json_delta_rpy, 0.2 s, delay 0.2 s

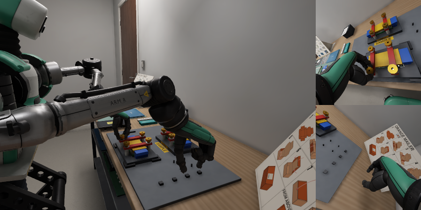R 464 -361 146, 2 0 -100, 100 1 2, 17, tips 15 24 124, 15 69 126, 6 44 74, -10 40 66, -21 39 60. L 385 51 81, 0 -1 -100, -91 -42 1, 16, tips 14 -31 124, 25 -62 126, 6 -61 125, -10 -40 60, -21 -40 54. Base. Camera 212 -714 400, 40 89 -23, 91 -41 1

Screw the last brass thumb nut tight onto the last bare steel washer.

{"left": {"position": {"x": 0.0, "y": 0.3, "z": 0.8}, "rotation": {"roll": 0.1, "pitch": 0.1, "yaw": -16.2}, "grip": 0.00}, "base": {"forward": -0.1, "left": 0.3, "turn_left": 0.0}}
